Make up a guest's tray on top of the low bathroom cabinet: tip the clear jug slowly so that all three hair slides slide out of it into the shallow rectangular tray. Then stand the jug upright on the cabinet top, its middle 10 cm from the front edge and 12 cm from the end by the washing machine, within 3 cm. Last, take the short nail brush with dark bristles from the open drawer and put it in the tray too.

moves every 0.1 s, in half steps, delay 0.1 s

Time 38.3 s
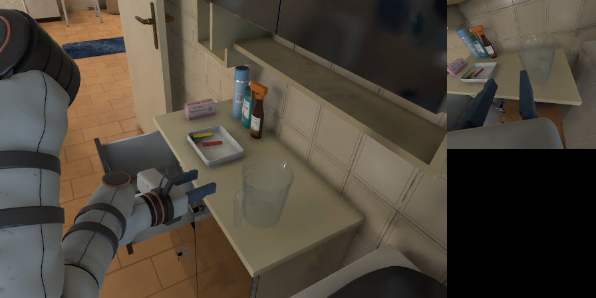C537 R499616378573523564567491427052e460571281

R486516605476490507500
R489518609478490507497
R487518611478488509500
R487516611478488509500
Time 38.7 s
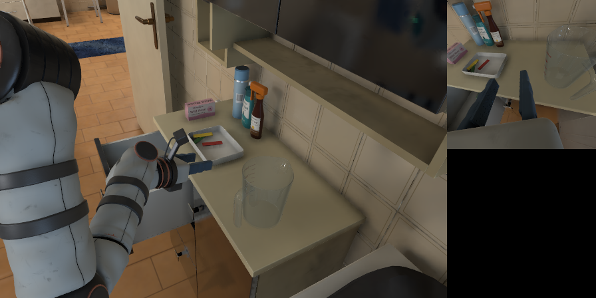C537 R496619401567538564573483433049e461586296

R489516609478490507500
R487518609478490507497
R487518609480488509500
R487516609478488509500
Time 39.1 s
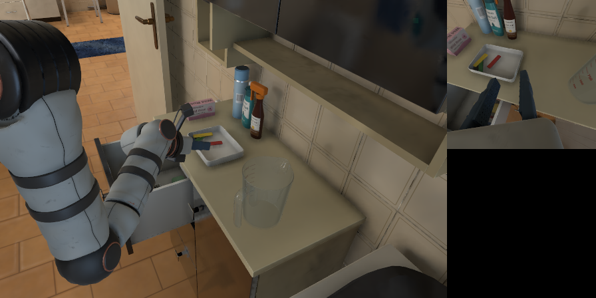C537 R494624428560553561579476444046e455598327

R486516607478490507500
R486516605478490507497
R484514601478488507500
R480512593478486507500
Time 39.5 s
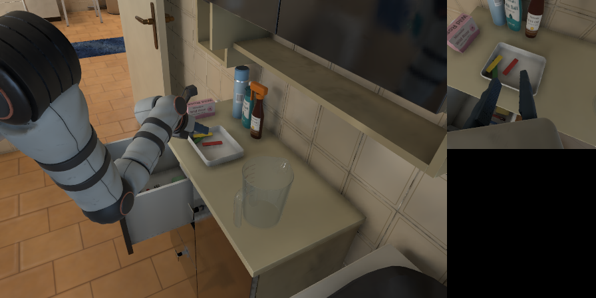C537 R492627448554563556583471453043e454596347

R471508575478484505500
R464504558478482505500
R456502538476478503500
R449498520476474501497
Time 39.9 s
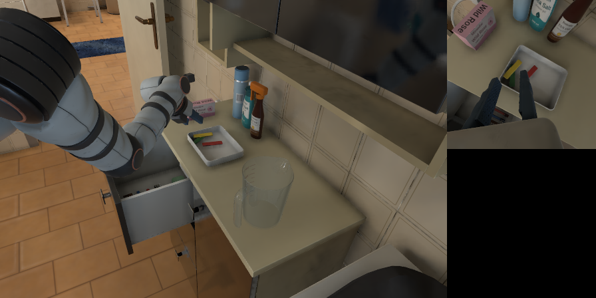C537 R484629464544575549590466472043e455587370

R444496508476472501500
R440496503474472501496
R440494501474472501500
R442494500476472501500
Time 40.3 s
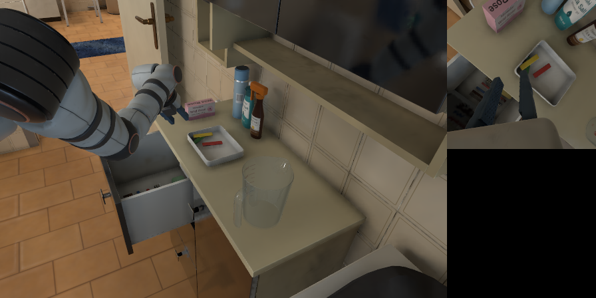C537 R473629466535583543593464496039e452584374

R442496500476472499500
R442496498476472499500
R444494498476474501497
R444494498476474501500
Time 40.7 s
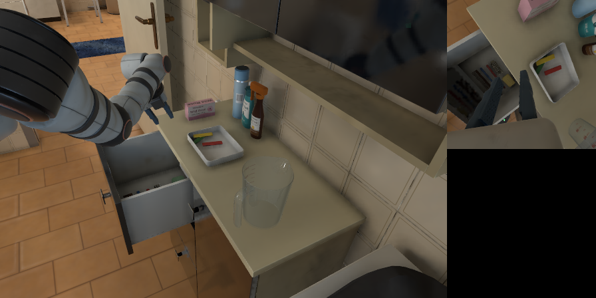C537 R459628466525591532590466526036e448578380

R454494498480478499500
R464496498484484501500
R474496497488488501500
R484496497494492500500
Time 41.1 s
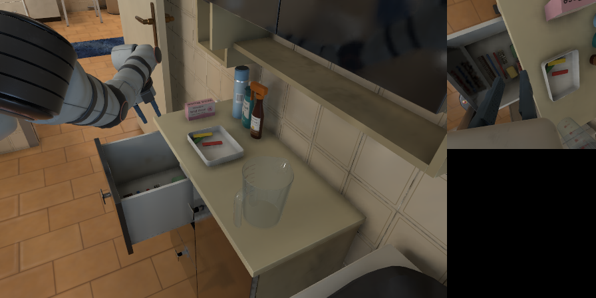C537 R451627466522595524586470541036e446573385

R492498496
R496500498
hold
R498498500500500500500
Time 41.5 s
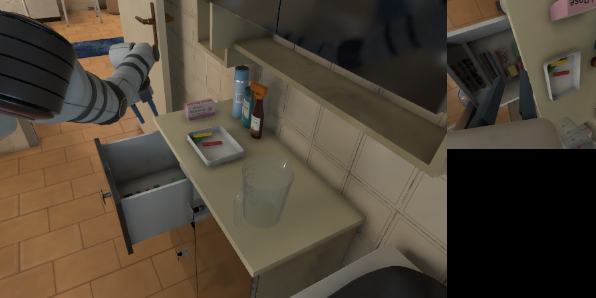C537 R450627466521595523585471544036e446571386

hold
hold
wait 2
R500498496
hold
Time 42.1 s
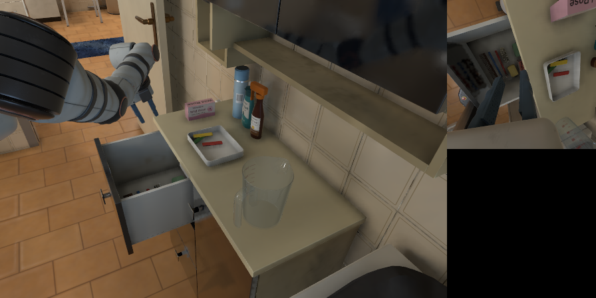C537 R450627466521595523585471544036e446571386

R498500496
hold
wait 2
R498500498
R498506498e500506502
